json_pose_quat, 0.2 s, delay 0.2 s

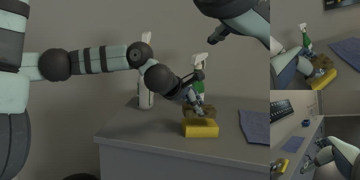R 360 -405 300, 67 47 -58, 42 -88 -22, 81, tips 13 -10 103, 18 89 104, 3 90 105, -11 90 102. L 630 -196 80, 45 -44 -78, -81 -57 -14, 44, tips 13 -11 104, 17 -68 106, 3 -68 106, -11 -64 103. Camera 24 -517 345, 68 66 -30, 69 -72 0
{"right": {"position": [0.360, -0.405, 0.300], "rotation": [0.197, -0.875, -0.148, -0.416], "gripper": 0.081, "thumb": [0.013, -0.010, 0.103], "index": [0.018, 0.089, 0.104], "middle": [0.003, 0.090, 0.105], "ring": [-0.011, 0.090, 0.102]}, "left": {"position": [0.630, -0.196, 0.080], "rotation": [0.091, 0.826, -0.454, 0.322], "gripper": 0.044, "thumb": [0.013, -0.011, 0.104], "index": [0.017, -0.068, 0.106], "middle": [0.003, -0.068, 0.106], "ring": [-0.011, -0.064, 0.103]}}

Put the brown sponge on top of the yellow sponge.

{"right": {"position": [0.361, -0.405, 0.300]}, "left": {"position": [0.632, -0.202, 0.056], "rotation": [0.091, 0.826, -0.454, 0.323], "gripper": 0.041, "thumb": [0.012, -0.014, 0.104], "middle": [0.003, -0.067, 0.105], "ring": [-0.011, -0.063, 0.102]}}
